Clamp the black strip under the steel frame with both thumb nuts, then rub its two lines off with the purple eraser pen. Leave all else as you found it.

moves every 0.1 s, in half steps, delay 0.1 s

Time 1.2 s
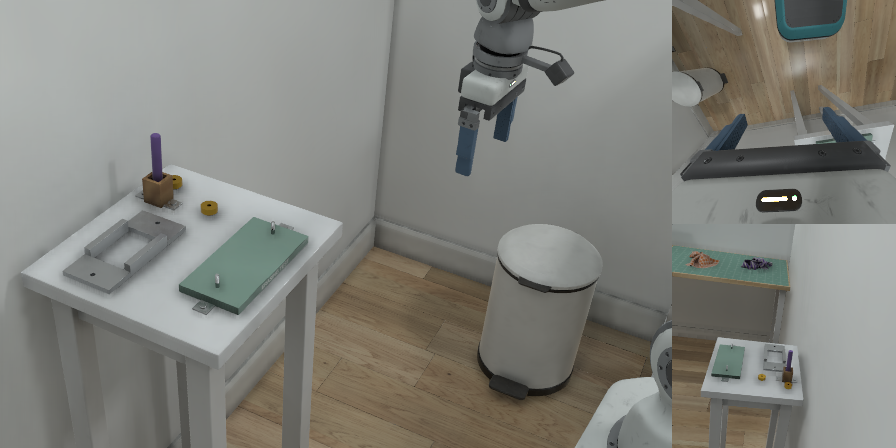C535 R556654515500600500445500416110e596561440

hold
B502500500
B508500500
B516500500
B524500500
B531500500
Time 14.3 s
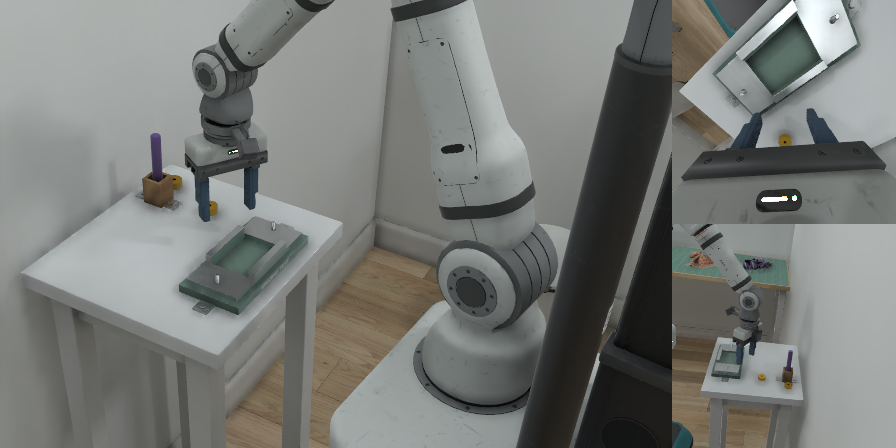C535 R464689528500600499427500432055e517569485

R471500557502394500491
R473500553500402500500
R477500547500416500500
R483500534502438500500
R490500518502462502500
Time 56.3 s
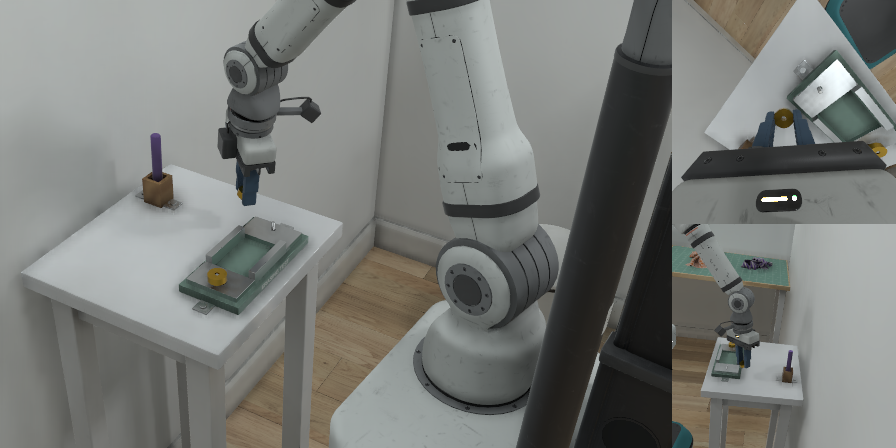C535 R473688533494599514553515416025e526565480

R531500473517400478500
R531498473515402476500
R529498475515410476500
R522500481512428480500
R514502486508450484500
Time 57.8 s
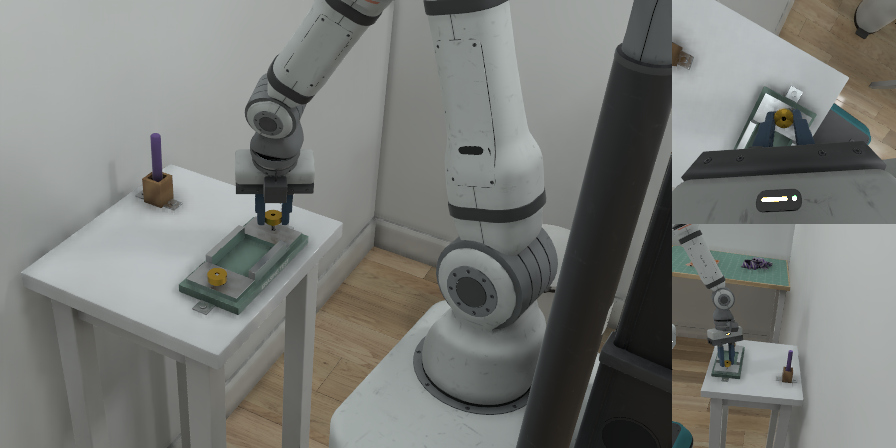C535 R483692525498596526599500510025e529563475

R500502500
R500506500
R500510500
R500508500500500500513
R500504500
hold
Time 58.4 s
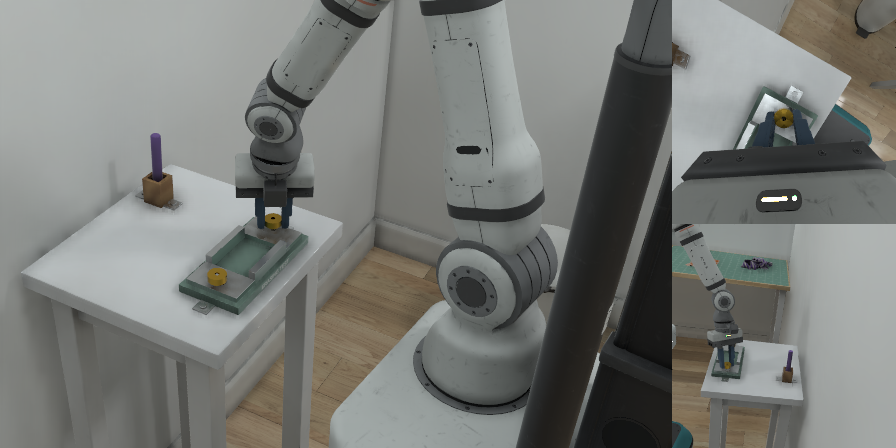C535 R483694525498596526600500510025e528563476

hold
hold
hold
R500500500500498500500
R500500500496494498500
R500500500492486496500
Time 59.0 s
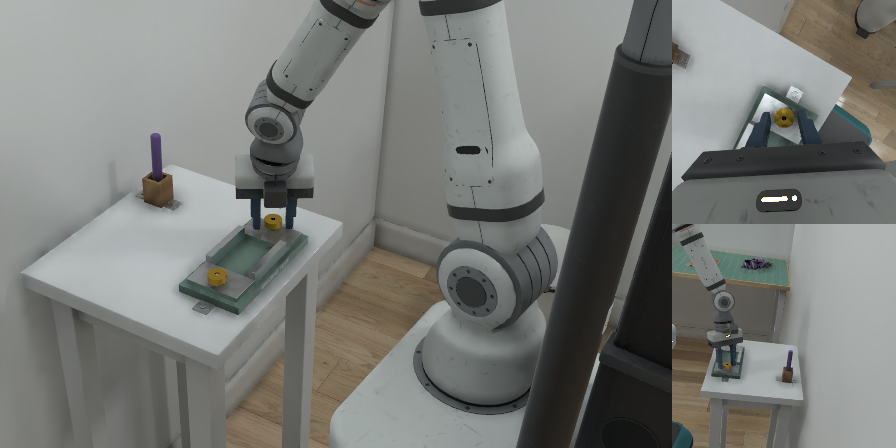C535 R483694525498597526599499511038e527563476

R500500500486472494500
R502500500478458491500
R500500500474452491500
R500500500476454493500
R500500500482464496500
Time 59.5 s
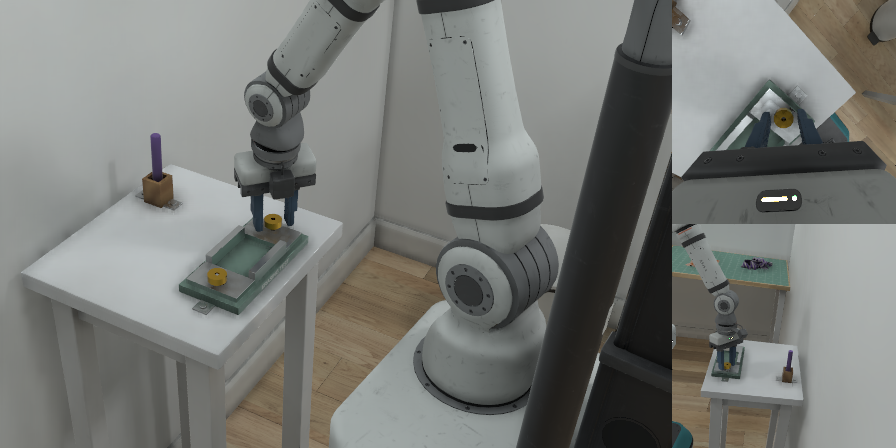C535 R483694525499600508590498543038e527565481

R500500500488476498500
hold
hold
R500500498500500500500
hold
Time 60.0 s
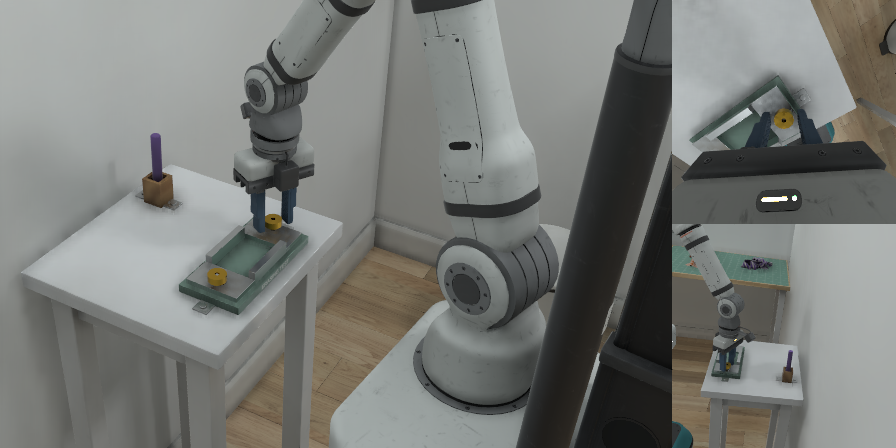C535 R483694525500600500583500556038e526565483

R500500500500500500462
hold
hold
hold
R500500500500508500500
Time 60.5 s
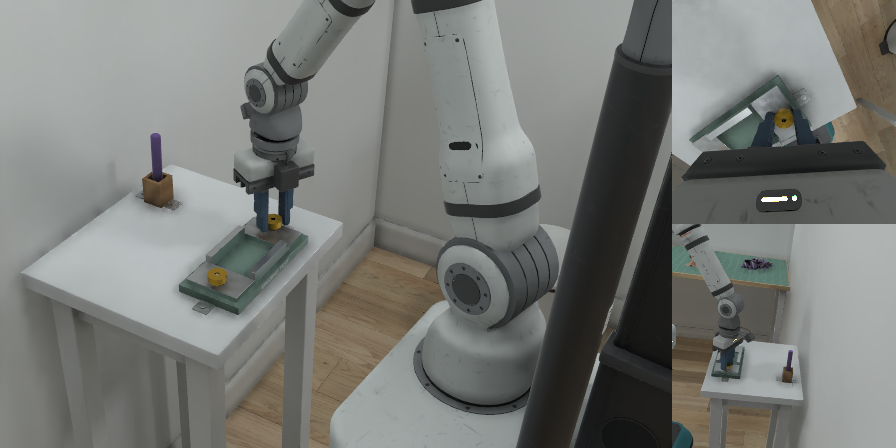C535 R483694525500600500583500556027e526565483

R500500500500546500500
R500500500500588500500
R500500500500606500500
R500500500500610500500
R500500500500612500500
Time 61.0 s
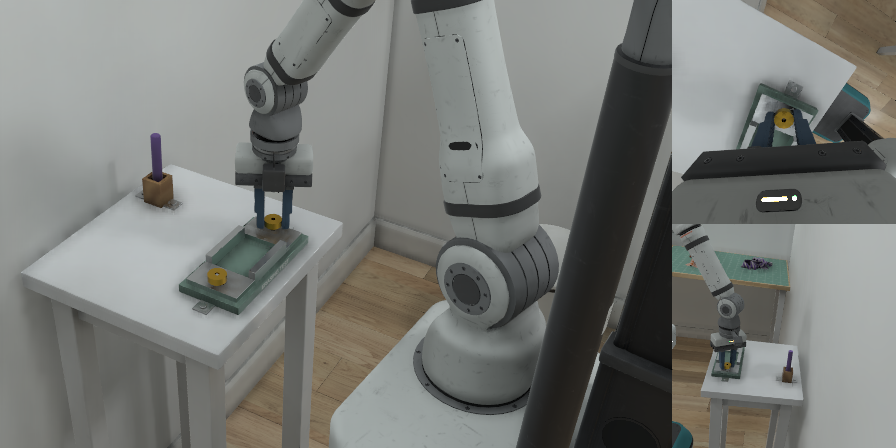C535 R483694525500600500599500484027e526565482

R500500500500612500500
R502500500500612500500
R502500500500612500500
R502500500500612500500
R502500500500612500500
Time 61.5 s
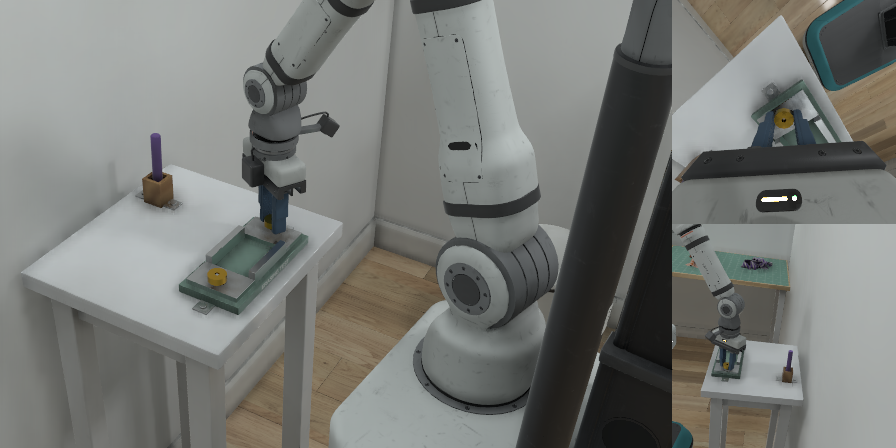C535 R482694525500600501535500406027e526565483

R502500500500612500500
R502500500500610500500
R502500500500610500500
R502500500500612500500
R502500500500612500500
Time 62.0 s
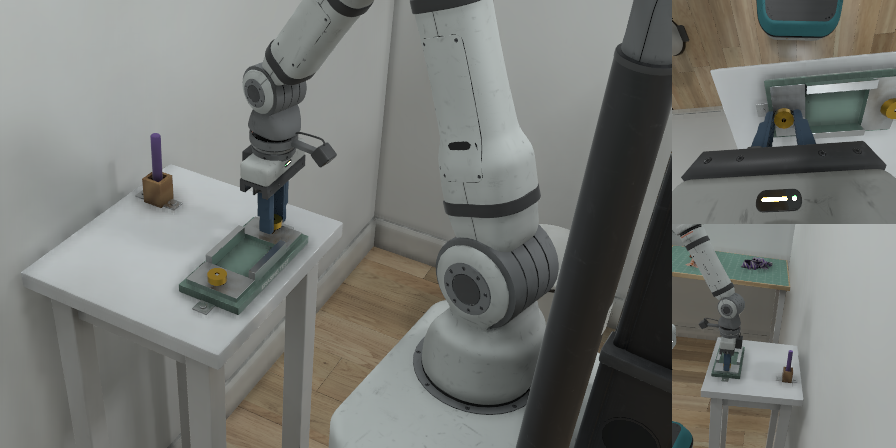C535 R482694525500600500437501423027e525565483

R502500500500612500500
R502500498500612500500
R502500498500612500500
R500500498500612500500
R500500498500612500500
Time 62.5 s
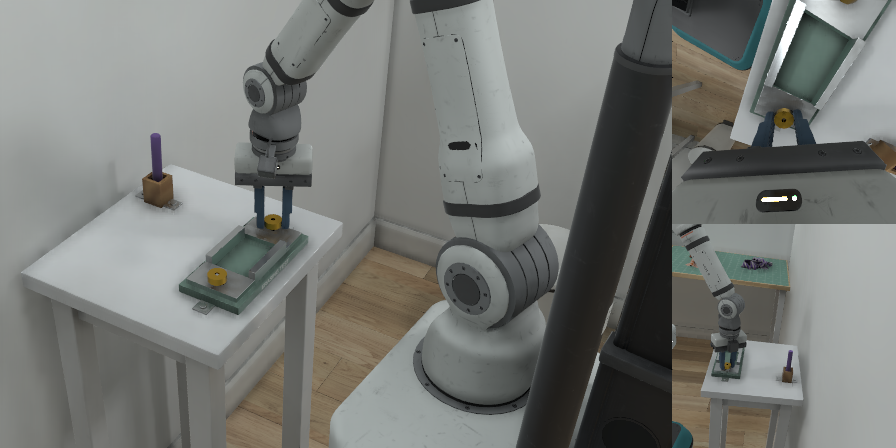C535 R483694525500600500401500516027e525566483

R500500498500610500500
R500500498500610500500
R500500498500612500500
R500500500502612500500
R500500500500612500500
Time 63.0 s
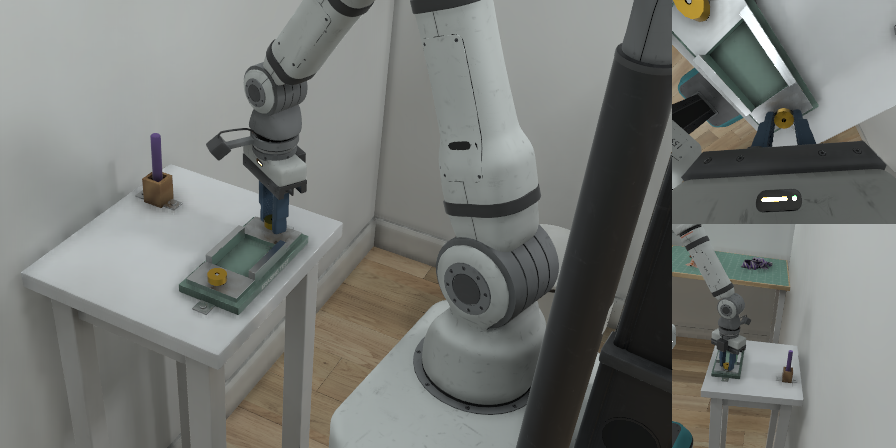C535 R483694525500600500464500593027e526565483

R500500500500612500500
R500500500502612500500
R500500500500604500510
R500500500500566500509
hold
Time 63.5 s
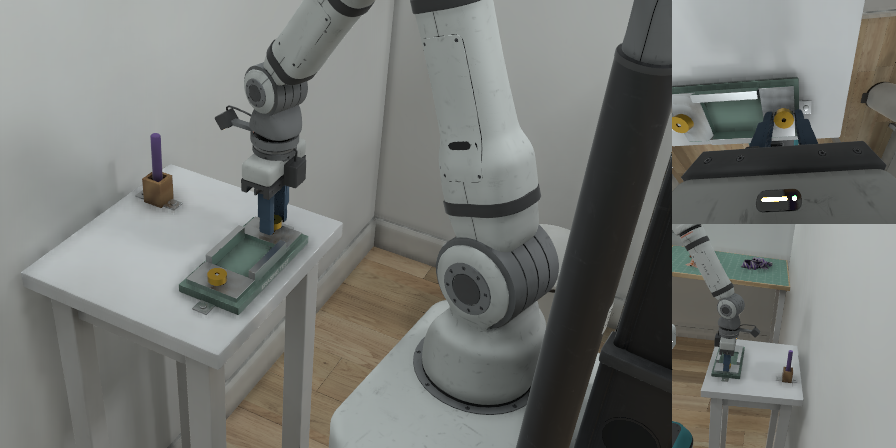C535 R483694525500600500552500585037e526566483

hold
R500500500
hold
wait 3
R500500500500454500500
R500500500500408500500
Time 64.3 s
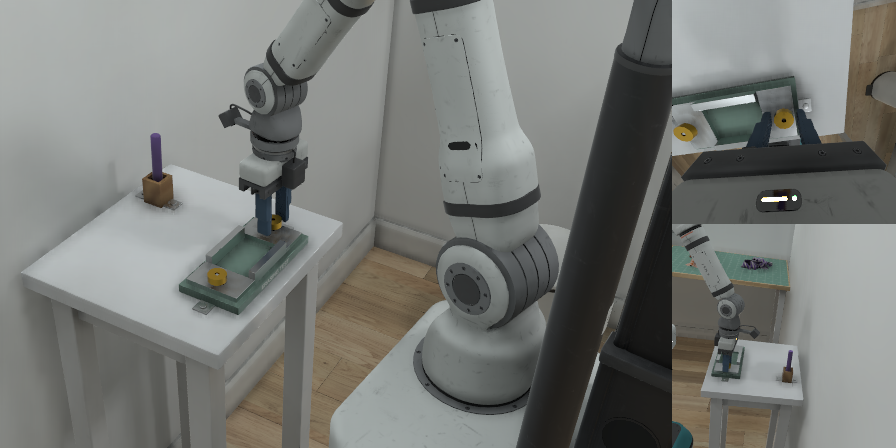C535 R483694525500600500541500591036e525566483

R500500500500390500500
R500500500500388500500
R500500500500388500500
R500498500500390500500
R500498500500390500500
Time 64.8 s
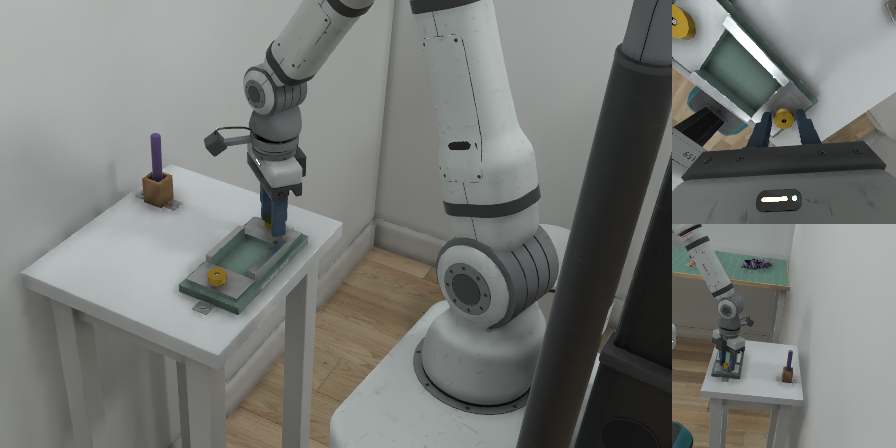C535 R483694525500600500442500582036e525566483

R500500500500388500500
R500500500500388500500
R500500500500388500500
R500500500500388500500
R502500500500388500500
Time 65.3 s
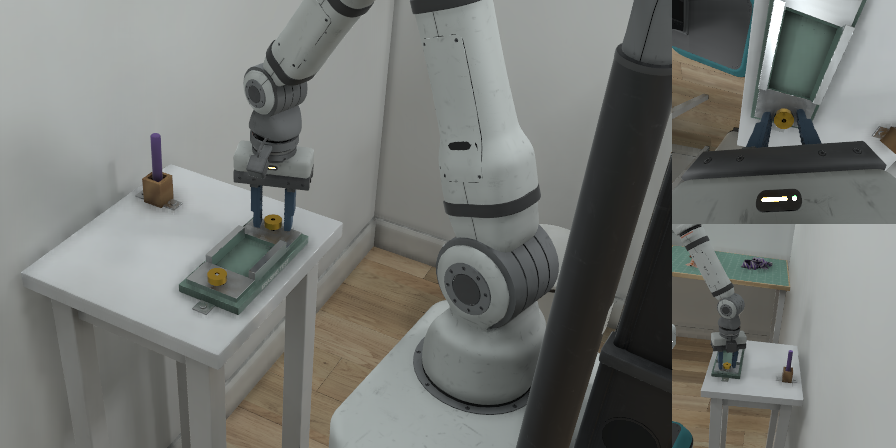C535 R483694525500600500400500490036e525566483

R502500500500390500500
R500498500500390500500
R500498500500388500500
R500500500500388500500
R500500500500388500500
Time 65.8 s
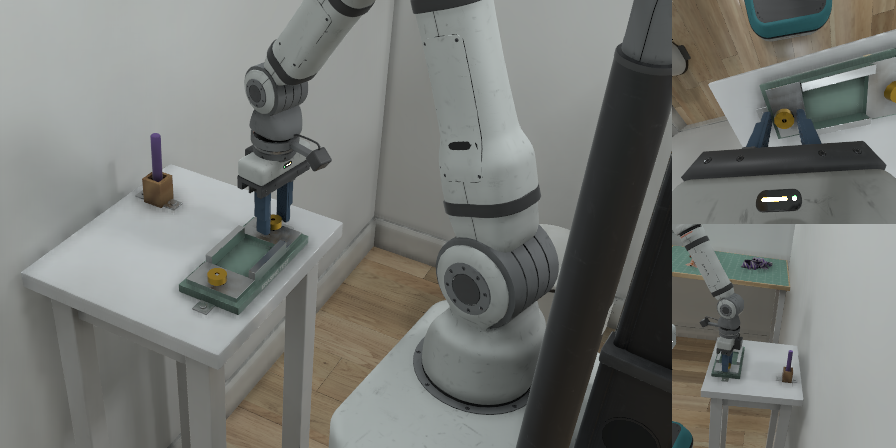C535 R483694525500600500458500409036e526565483

R500500500500388500500
R500500500502390500500
R500500500502390500500
R500500500500388500500
R500500500500388500500
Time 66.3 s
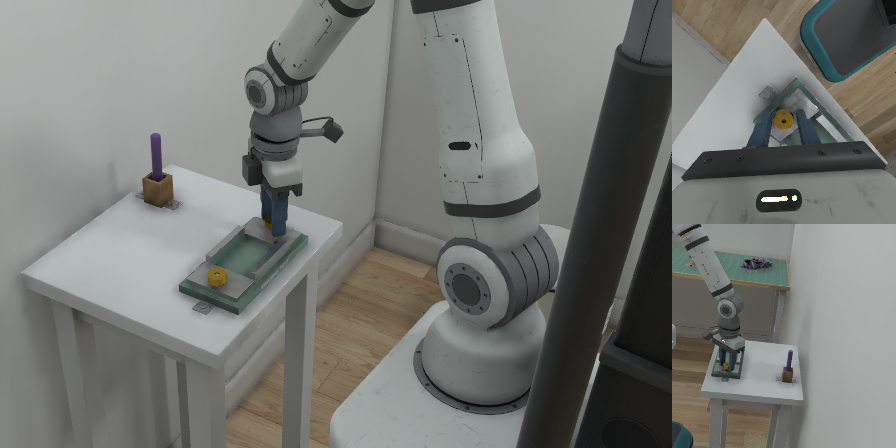C535 R483694525500600500558500418036e526565483

R500500500500388500500
R500498500500388500500
R500498500500388500500
R500500500502390500500
R500500500502392500500
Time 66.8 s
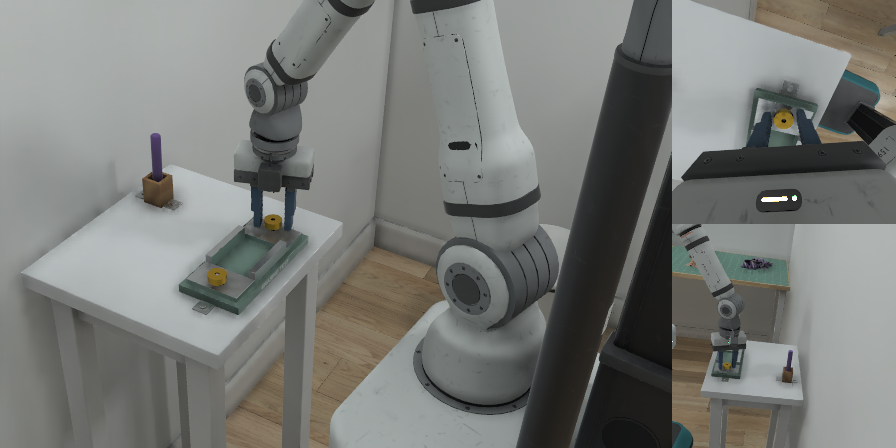C535 R483694525500600500600500509036e526565483

R500500500500400500464
R500500500500436500500
R500500500500482500500
R502500500500540500500
R502500500500588500500
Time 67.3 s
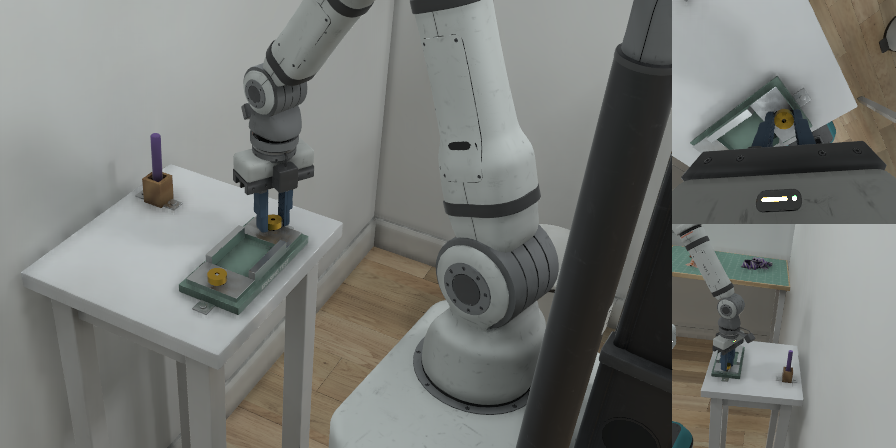C535 R483694525500600500590500543026e525565483

R502500500500608500500
R502500500500612500500
R500500500500612500500
R500500500500612500500
R500500500500612500500
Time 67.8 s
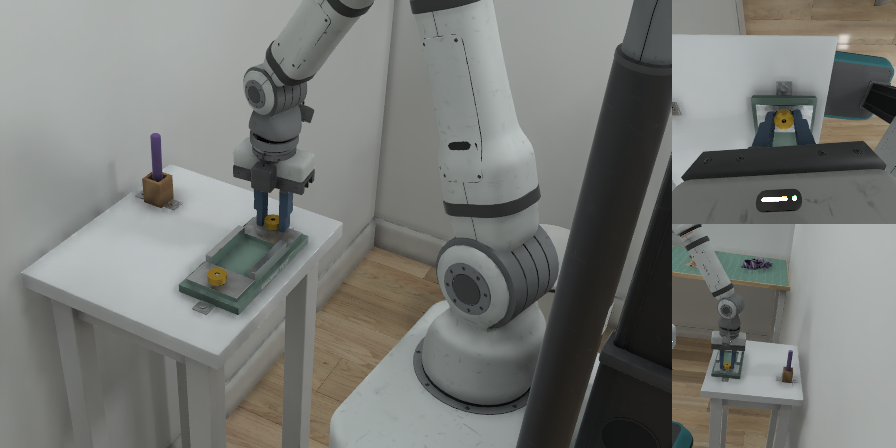C535 R483695525500600500583500445026e525566483

R500500500500612500500
R500500500500610502500
R500500500500610502500
R500500500500612500500
R500500500500612500500
